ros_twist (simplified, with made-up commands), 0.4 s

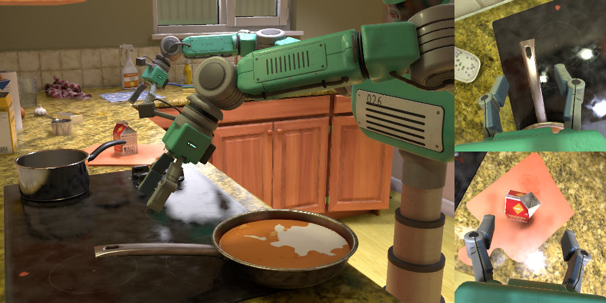R 549 -740 157, 59 13 -79, 21 -98 -1, 94. L 743 158 161, 57 -4 -82, -8 -100 0, 70. Base. Camera 939 950 455, -37 -89 -26, -92 39 -1

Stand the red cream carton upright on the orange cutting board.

right_twist: {linear: {x: -0.003, y: -0.002, z: 0.006}, angular: {x: 0.00, y: 0.00, z: 0.00}}
right_gripper: {position: 0.094}
left_twist: {linear: {x: 0.000, y: 0.000, z: 0.000}, angular: {x: 0.00, y: 0.00, z: 0.00}}
left_gripper: {position: 0.070}
cmd_vel: {linear: {x: 0.000, y: 0.000}, angular: {z: 0.000}}
